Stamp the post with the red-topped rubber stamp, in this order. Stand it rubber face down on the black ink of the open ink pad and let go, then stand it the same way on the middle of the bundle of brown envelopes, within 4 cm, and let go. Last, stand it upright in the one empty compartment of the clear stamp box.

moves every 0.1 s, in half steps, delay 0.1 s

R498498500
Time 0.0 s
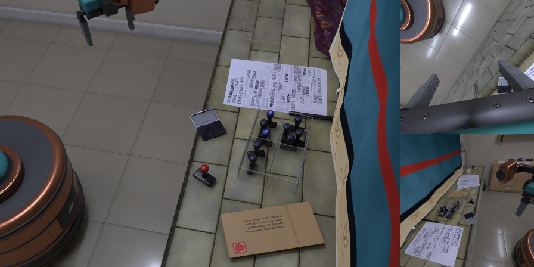C551 R444665473500600500583500556110

R504500493500500498500
R516504480497500497500
R531512459492500494500
R549520439487500491495
R563524421481500488500
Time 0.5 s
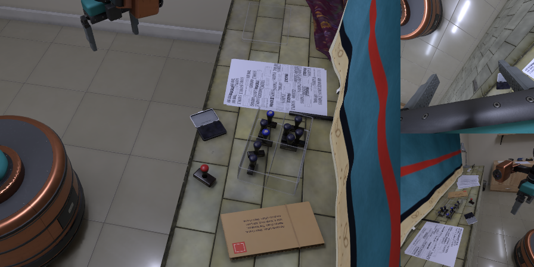C551 R448666468503600497583499556110

R573528410475500483489
R579530404470500480500
R580530400468500477492
R580530400466500478500
R580530400466500478491
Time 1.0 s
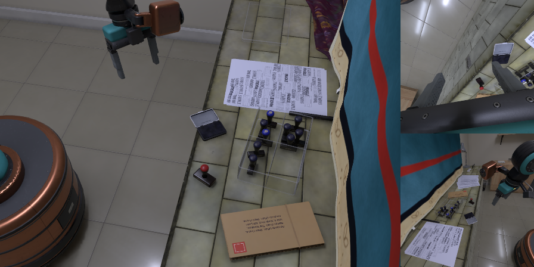C551 R468675444517595474583500556088

R580530400468500477500
R581532402470500479491
R577534405475500481500
R576540407480500484492
R573544410485500489500
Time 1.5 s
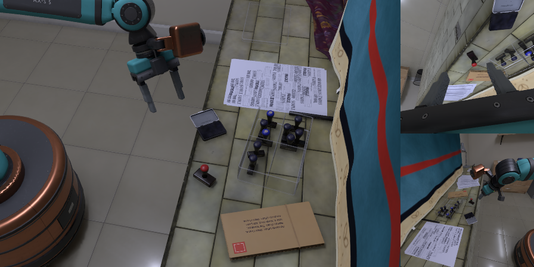C551 R486683421530584455583500556062

R567550413
R558552424
R546552437
R534546453
R523540468500500498497
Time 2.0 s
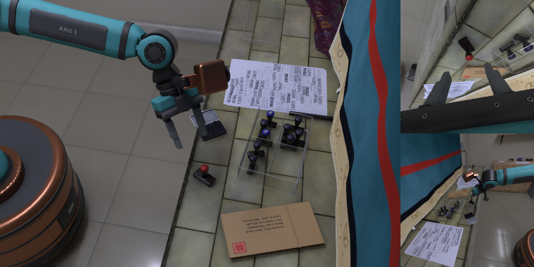C551 R499694405532582452583500556062

R512526481500500498497
hold
hold
hold
hold
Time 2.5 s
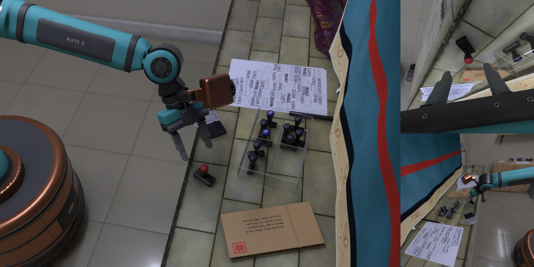C551 R501699402533581452583500556059

R498498500
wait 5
R496494501
R494492501
hold
hold
R498498500
hold
hold
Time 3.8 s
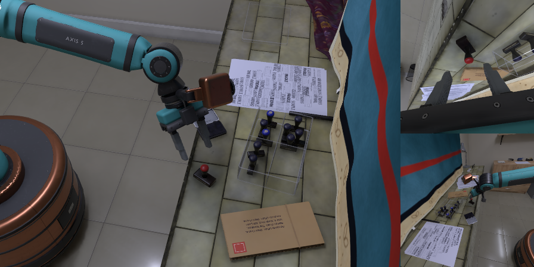C551 R501699402533581452583500556059

R501506496
R506520490500500500493
R513536485
R518544479
R518544479
R516542480
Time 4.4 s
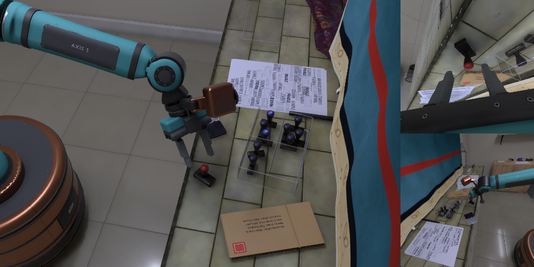C551 R503705399532582452583500556052

R511532485
R508522490
R503510495
hold
R498498499
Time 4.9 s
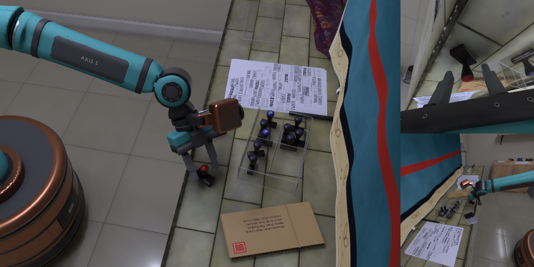C551 R507713396532581452583500556052

hold
hold
R498496500500500502460
R498496500500500500460
R498496500500500500460
R496496501500500500473
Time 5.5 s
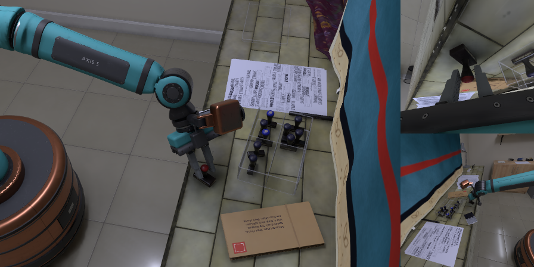C551 R507713395532582452583500556020

hold
hold
R498494500
R499478504500498498500
R500462510500494498500
R502446524500482500500
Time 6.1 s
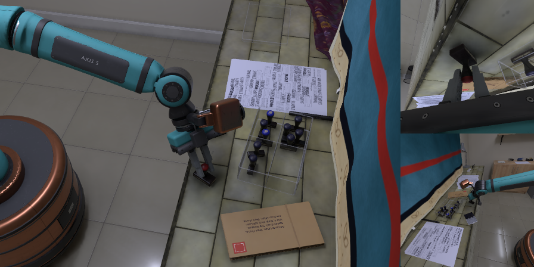C551 R507710396533582452582500557019

R505446538500470500500
R506454548500460500500
R507466552500458498500
R507480552500456500500
R507486552502456500500
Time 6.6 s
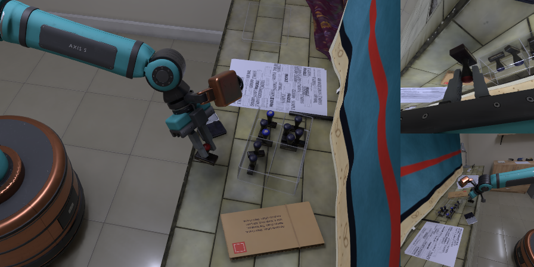C551 R509701406545581463562501578019

R506490550502456500500
R506492550502458500500
R504496550502458500500
R504498550502458500500
R502498551502456500500
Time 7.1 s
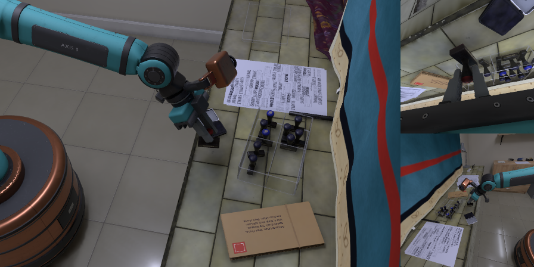C551 R511701418554582481532500595019

R505500552500456500500
R504502557500456500500
R504508559502458500500
R503518561502460500500
R502528557502466500500
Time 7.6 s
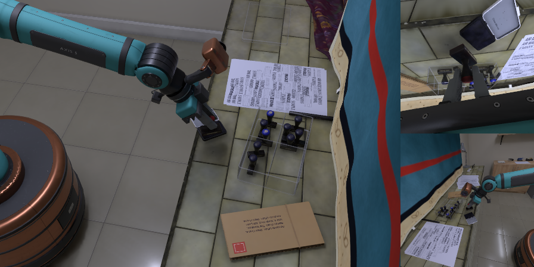C551 R512702430558582499501500600019

R501530547500478500500
R499528531
R498516515
hold
hold
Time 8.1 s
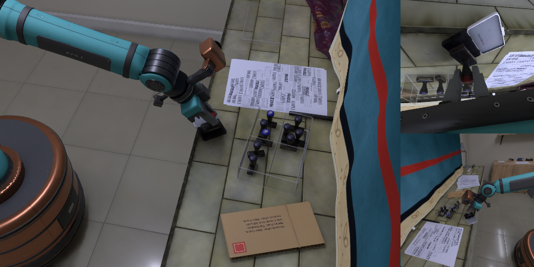C551 R513709438557582506488500599019

R498496500500498500500
hold
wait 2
R496500501
R496504501
R498508500
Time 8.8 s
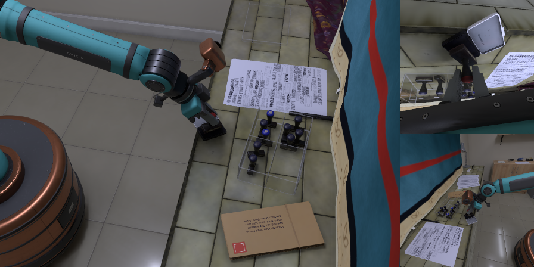C551 R513709438557582507488500599019

R498506500
R498506500
R496504501
R498504500
R498504500
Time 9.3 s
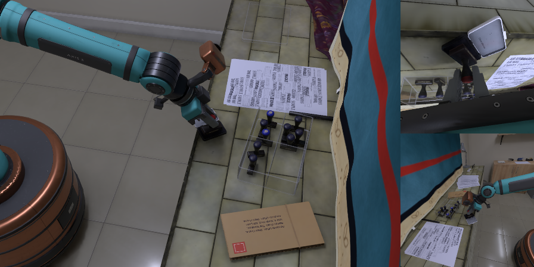C551 R513711438557582507488500599019

R498496500
hold
hold
hold
hold
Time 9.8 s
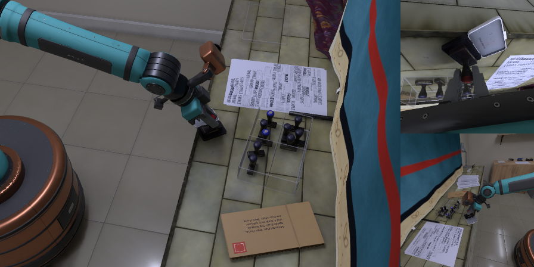C551 R513711438557582507488500599019

hold
R498496500500500500526
hold
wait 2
R496498501500504500530
R498496499500518498500
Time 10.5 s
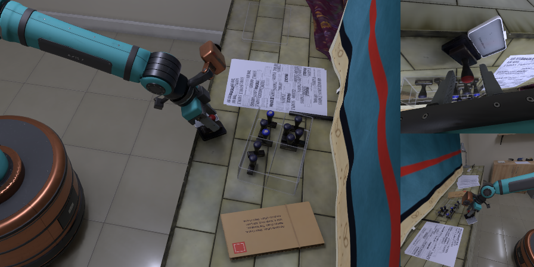C551 R513711438557582507488500599055

R498496499500532498500
R498494499500540498500
R497496497500542498500
R497496497499542496500
R497496497499542496500
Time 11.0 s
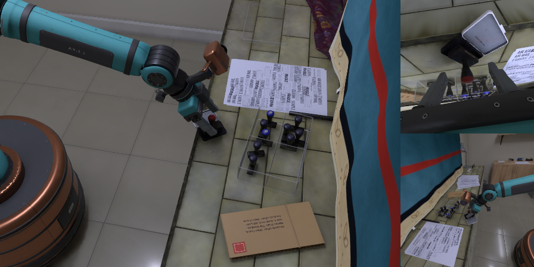C551 R513711437558581492514500599075

R497496497500542498500
R497496497500542498500
R497496497500542498500
R495496497500538498500
R496496499500526498500
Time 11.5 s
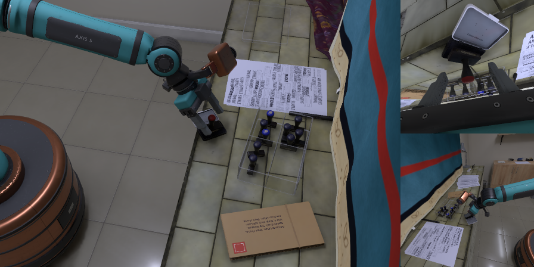C551 R513711436554580474543500590075

R498496500
hold
hold
hold
hold
R498498500500500500460
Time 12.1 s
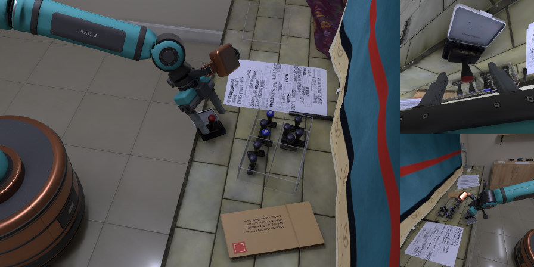C551 R513711436551580468553500585075

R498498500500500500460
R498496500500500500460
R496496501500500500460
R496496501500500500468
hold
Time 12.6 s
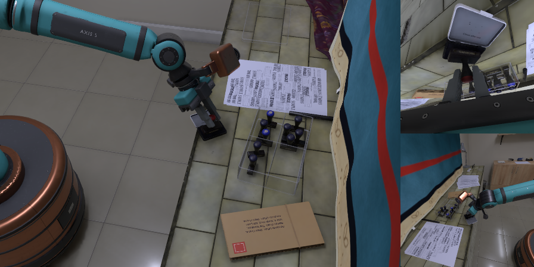C551 R513711436551580468553500585019

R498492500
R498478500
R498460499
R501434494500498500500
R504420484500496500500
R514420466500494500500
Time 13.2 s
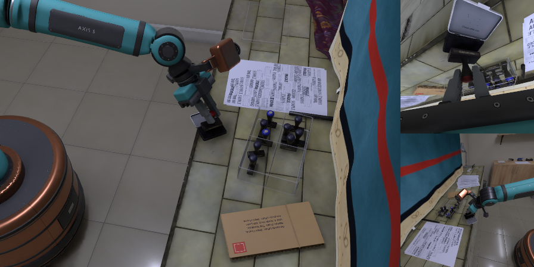C551 R513705436551580468553500585020

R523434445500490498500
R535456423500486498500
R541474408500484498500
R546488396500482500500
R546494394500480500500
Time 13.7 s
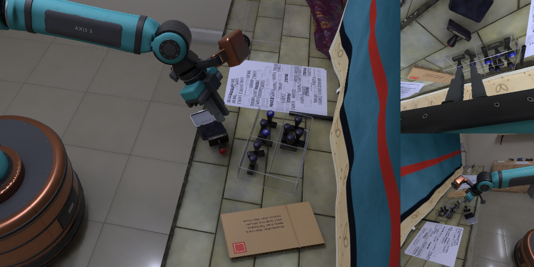C551 R520692420554580474544500590000

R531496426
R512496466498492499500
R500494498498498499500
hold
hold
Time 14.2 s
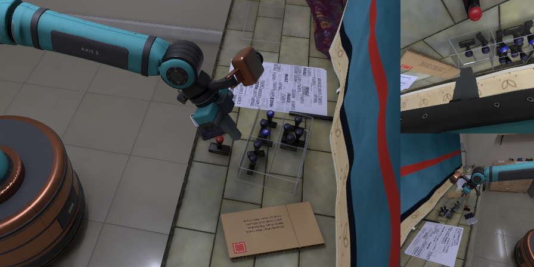C551 R526691408556580478537500593000

R487506507500492500517
R477516516500482500536
R470522522500472498500
R469524524500466498525
R471524524500462500500
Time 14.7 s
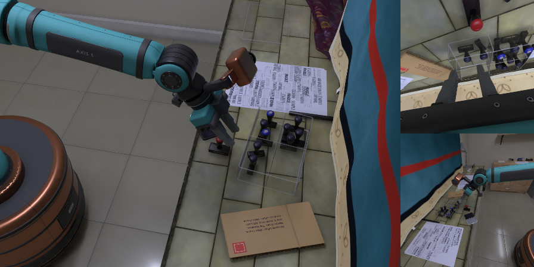C551 R522695411558580485525501597046

R471524524502462500500
R473522523502462500500
R475526523502462500500
R480530526500462500500
R483536525500462500500
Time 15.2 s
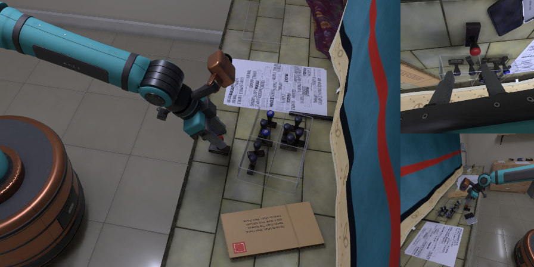C551 R517701416560580501497500600050

R494540524500466500500
R503544520500472500500
R512540516
R513530509
R508512506502498500500
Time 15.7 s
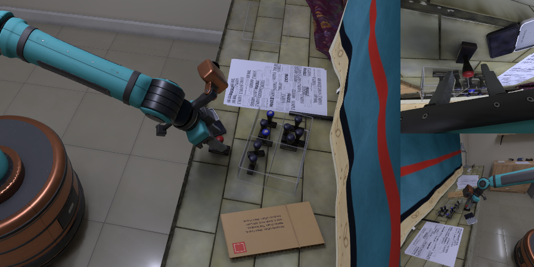C551 R517712421558580516473501596050

hold
hold
hold
R498496500500500500460
R498496500500500500460
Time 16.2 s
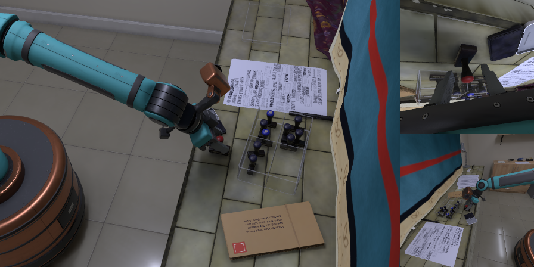C551 R518713421558579517472500596050

R498496500500500500460
R498498500500500500477
R498494499
R499482496
R501462494
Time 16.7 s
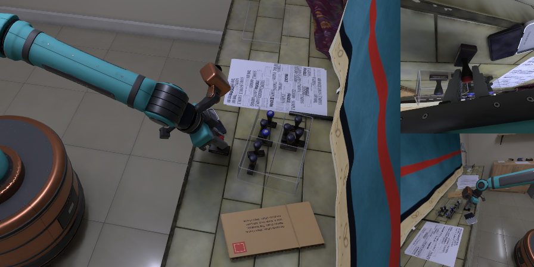C551 R518713421558580517472500596019

R505438486500504500500
R509420477500510500500
R517416461500516500500
R525424444498522500500
R537446423498528499500
